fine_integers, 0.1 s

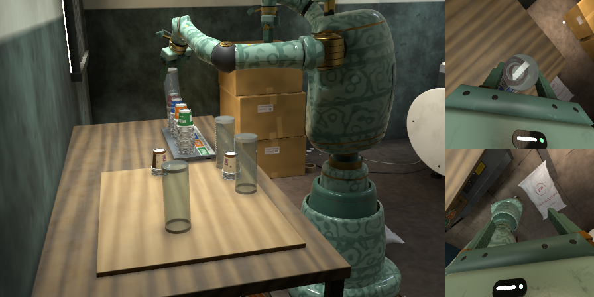R 350 -263 327, 0 0 -100, 0 -100 0, 110. L 669 90 241, 40 -31 -86, -49 -87 9, 62. Base. Camera 22 1720 519, 25 -92 -31, -97 -26 -2
35003,-26347,32655,31414,9,-29,11000,66866,8972,24061,27549,-6798,7000,6156,0,0,0

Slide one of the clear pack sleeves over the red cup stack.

34990,-26348,32665,31414,9,-16,11000,66531,8390,22802,27965,-7294,7365,6109,-1,-1,0
